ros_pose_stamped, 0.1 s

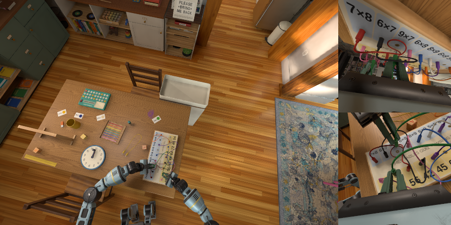R 442 -322 101, 41 58 -70, 82 -58 0, 11. L 525 -234 103, -6 -70 -72, 100 -8 0, 12. Base. Camera 525 -331 1417, 34 -8 -94, -15 -99 4
right_pose: {position: {x: 0.4420, y: -0.3217, z: 0.1015}, orientation: {x: -0.819, y: -0.424, z: -0.343, w: 0.178}}
right_gripper: {position: 0.0113}
left_pose: {position: {x: 0.5248, y: -0.2345, z: 0.1029}, orientation: {x: 0.680, y: 0.630, z: -0.278, w: 0.254}}
left_gripper: {position: 0.0117}
base: {forward: 0.0000, left: 0.0000, turn_left: 0.000}

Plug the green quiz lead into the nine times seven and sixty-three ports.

right_pose: {position: {x: 0.4414, y: -0.3182, z: 0.0914}, orientation: {x: -0.816, y: -0.423, z: -0.351, w: 0.180}}
right_gripper: {position: 0.0000}
left_pose: {position: {x: 0.5241, y: -0.2340, z: 0.0942}, orientation: {x: 0.684, y: 0.634, z: -0.266, w: 0.243}}
left_gripper: {position: 0.0000}
base: {forward: -0.0001, left: 0.0000, turn_left: 0.000}
